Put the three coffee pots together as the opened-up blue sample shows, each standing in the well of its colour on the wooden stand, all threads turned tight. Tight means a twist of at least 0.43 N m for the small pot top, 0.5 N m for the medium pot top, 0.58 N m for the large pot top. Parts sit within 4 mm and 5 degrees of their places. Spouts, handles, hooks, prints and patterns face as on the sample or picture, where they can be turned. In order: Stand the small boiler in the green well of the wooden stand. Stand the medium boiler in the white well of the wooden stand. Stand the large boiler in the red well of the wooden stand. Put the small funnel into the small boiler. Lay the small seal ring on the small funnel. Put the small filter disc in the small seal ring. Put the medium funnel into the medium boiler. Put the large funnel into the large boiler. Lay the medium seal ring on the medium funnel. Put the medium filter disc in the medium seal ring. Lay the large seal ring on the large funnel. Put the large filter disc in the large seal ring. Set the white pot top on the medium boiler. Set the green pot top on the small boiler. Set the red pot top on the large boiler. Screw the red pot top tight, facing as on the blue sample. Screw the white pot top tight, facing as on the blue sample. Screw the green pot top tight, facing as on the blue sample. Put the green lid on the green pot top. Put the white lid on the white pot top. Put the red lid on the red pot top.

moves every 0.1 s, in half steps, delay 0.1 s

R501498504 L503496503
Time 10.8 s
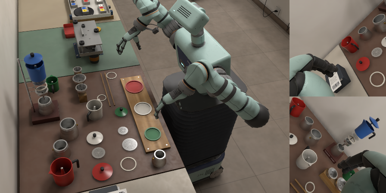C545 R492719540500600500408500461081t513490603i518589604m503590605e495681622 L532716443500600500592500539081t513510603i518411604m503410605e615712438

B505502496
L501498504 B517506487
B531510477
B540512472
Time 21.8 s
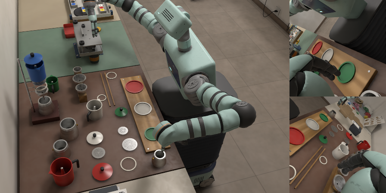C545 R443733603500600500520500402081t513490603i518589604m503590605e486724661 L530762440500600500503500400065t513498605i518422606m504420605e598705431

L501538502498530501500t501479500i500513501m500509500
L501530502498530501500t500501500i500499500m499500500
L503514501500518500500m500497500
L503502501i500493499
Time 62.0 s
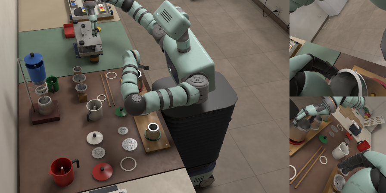C545 R442733603500600500520500402081t513490603i518589604m503590605e486725661 L499770557499600500494500400065t512500606i518422607m504423605e502728461

L504512499
L504508499
L502504499
L502500499
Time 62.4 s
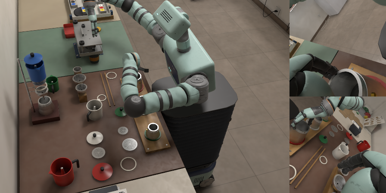C545 R442733603500600500520500402081t513490603i518589604m503590605e486725661 L499773556499600500494500400065t512500606i518422607m504423605e502730461

hold
hold
Lt502477500m500512499
hold
Re504484500 Le501502502
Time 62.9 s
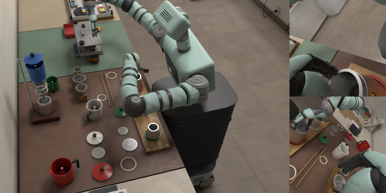C545 R442733603500600500520500402081t513490603i518589604m503590605e486725661 L499774557499600500494500400065t513500606i518422607m504423605e502731461

Re514466503
Re517464504
Re511470500
Re510470498
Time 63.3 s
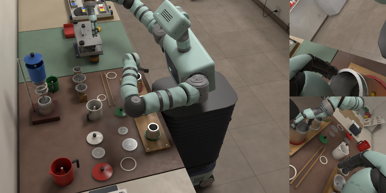C545 R443733603500600500520500402081t513490603i518589604m503590605e489719662 L499773557499600500494500400065t514500606i518422607m503423605e502731461

Re507474497
Re507476497
R504496499e505478496
Re503486497
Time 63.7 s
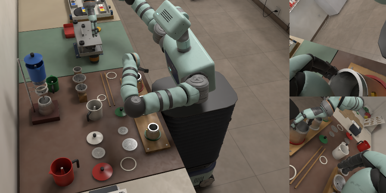C545 R442733603500600500520500402081t513490603i518589604m503590605e492713663 L499773556499600500494500400065t514500606i518422607m503423605e502731461

hold
Lt499478500
hold
hold
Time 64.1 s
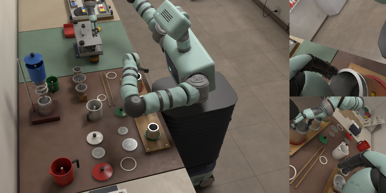C545 R442733603500600500520500402081t513490603i518589604m503590605e493711663 L499774557499600500494500400065t514500606i518422607m503423605e502731461

hold
Ri499500500m500494500
Ri498500500m500472495
Ri496500500m501453477
Ri496500500m502456463
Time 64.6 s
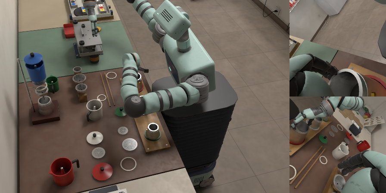C545 R443733603500600500520500402081t513490603i517589604m503580605e493711663 L499774557499600500494500400065t513500606i518422607m503423605e502731461

Rm503475466
hold
Rm500498492
Rm500500495
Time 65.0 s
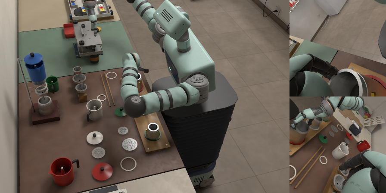C545 R442733603500600500520500402061t513489603i513588604m505537567e493711663 L499774557499600500494500400065t513500606i518422607m503423605e502731461

R501498497500502500500t500502501i500497501 L504498499t499483501i499509501m501509500
R494504485500510500500t500508501i500492499m500500498 L504496499t500494501i500503501m500503500
R485512472500518500500t500511498i500488493 Lt500501500i500499500m500499500
R474522461500522500500t500512494i500488489 L502494499t500501500i500499500m500499500
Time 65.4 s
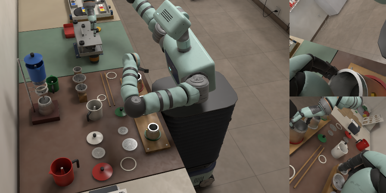C545 R442734602500600500517500401057t513491604i513584605m505537563e493711662 L499774556499600500494500400066t513501606i518422607m503423606e502731461

R467528453500524500500i499495492 Lt500501500i500499500m500498500
R460532445501522502500i500497494 L502494499t500501500i500498500m500497500
R454536436501522502500t497498492i500498496 L502492499t500503499i500497499m500493500
R453540432500524500500t499496490 L504486499t500506498i500494498m500490499
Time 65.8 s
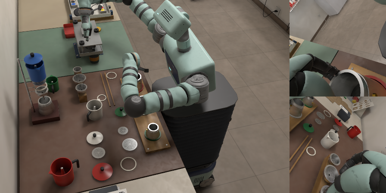C545 R434740592500600500500500400033t514509605i513572595m505537562e487713658 L499773557499600500494500400071t513504605i518420607m503421606e502730461

R453544432499524503500t499497490 L504478499i500493498
R458552441499524503500t499500494 L504466499i500492498m500495500
R464560452499524503500t500502500i500497500m500500499 L502460495t499502499m500498500
R478564465499524503500t500501498i500500501m499500500 L500462472500496500500i500496499
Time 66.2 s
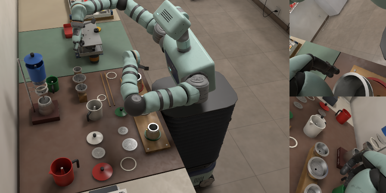C545 R423751578501600500482501402035t513506595i513570592m505537562e478716650 L499769556499600500493500400081t513509604i518415606m503411605e502728461

R490564480501522502500t500501498m500500501e491514493 L498466445500492500500t500501500i500498499
R496554491501522502500i500502500m500500501e497512499 L498468422500490500500t500501500e546484431
R500538496499522503500 L497470407500490500500
R504518499498514501500 L496470401500490500500
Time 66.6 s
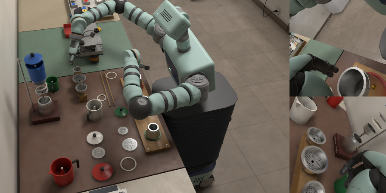C545 R419766573500600500465501406033t513508593i513570593m505537563e475720648 L498761546499600500499500400081t513511603i518414605m503411605e508724451

R504504500 L496470399500490500500
L495470397499490498500
L493470398499490498500
L493470398497490499500
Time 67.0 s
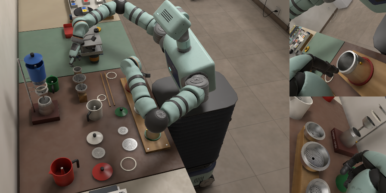C545 R419768573500600500460500409033t513508592i513571592m505537563e476721649 L496755523499600501506501400081t513510603i518414605m503411605e525722434

L495470397497490499500
L495468397500490500500
L493468398500490500500
L493470398497490499500
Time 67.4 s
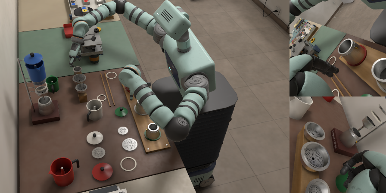C545 R419768573500600500460500409033t513508592i513571592m505537563e476721649 L494749501499600501514501401081t513510603i518414605m503411605e543720425

L493470398497490499500
L493470398497488499500
L493470398499488498500
L493470398500490500500
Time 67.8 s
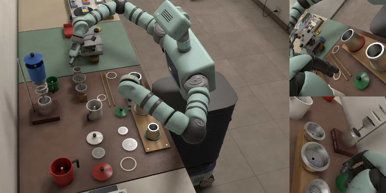C545 R419768573500600500460500409033t513508592i513571592m505537563e476721649 L492742478500600500522500403081t513510603i518414605m503411605e557718422

L494470400498490501500
L495472408497490499500
L496474418497490499500
L496480433497490499500
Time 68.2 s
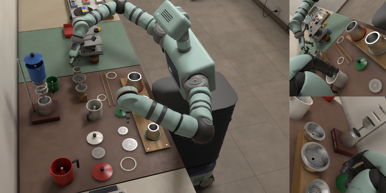C545 R419768573500600500460500409033t513508592i513571592m505537563e476721649 L490736456500600501530501404081t513510603i518414605m503411605e562716421

L496486450498490501500
L499490475498492501500
L502494493
hold
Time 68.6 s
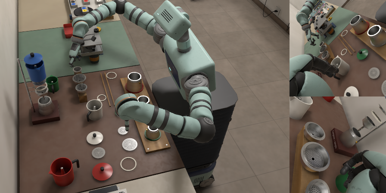C545 R419768573500600500460500409033t513508592i513571592m505537563e476721649 L489733445500600500536500407081t513510603i518414605m503411605e563715421

hold
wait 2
L501498504
L502498506
hold
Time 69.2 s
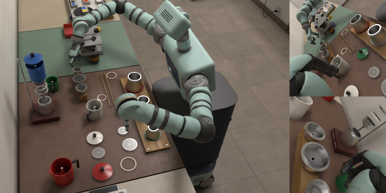C545 R419768573500600500460500409033t513508592i513571592m505537563e476721649 L489733445500600500536500407081t513510603i518414605m503411605e563715421

hold
hold
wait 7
R503510501
R503524501
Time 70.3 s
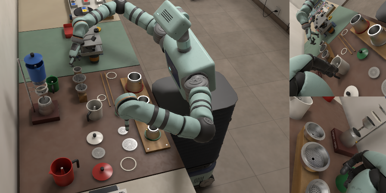C545 R419769573500600500460500409033t513508592i513571592m505537563e476721649 L489733446500600500536500407081t513510603i518413605m503411605e563715421

R504532500
R504536500
R503530501
R503522501
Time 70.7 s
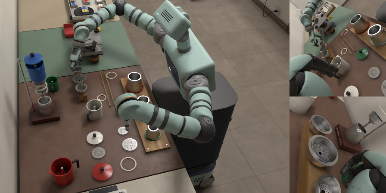C545 R419776573500600500460500409033t513508592i513571592m505537563e475724649 L489733446500600500536500407081t513510603i518413605m503411605e563715421

R503512501
R503506501
R503502501
hold
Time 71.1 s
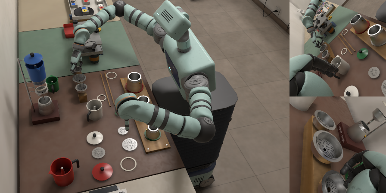C545 R419779573500600500460500409033t513508592i513571592m505537563e475725649 L489733446500600500536500407081t513510603i518413605m503411605e563715421

hold
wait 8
Rt500502498i500498499
Rt500505498i500495499
Ri500495499
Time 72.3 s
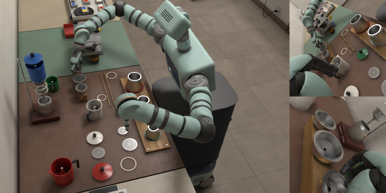C545 R419780573500600500460500409033t513508592i513570592m505537563e475725649 L489733446500600500536500407081t513510603i518412605m503411605e563715421

Rt500501500i500501500
Rt500501500i501497499m500500499
Rt500505500i501493499m500500497
Rt500508499i501490498
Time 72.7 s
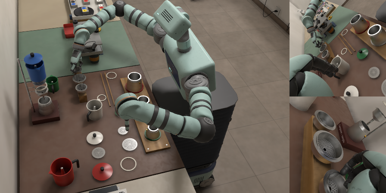C545 R419779573500600500460500409029t513511591i513569591m505537563e475725649 L489733446500600500536500407081t513510603i518412605m503411605e563715421

Rt500506500i500494500m500500497
Rt500508498i501491498m500500497
Rt500509498
Rt501509498i502490498m500500497
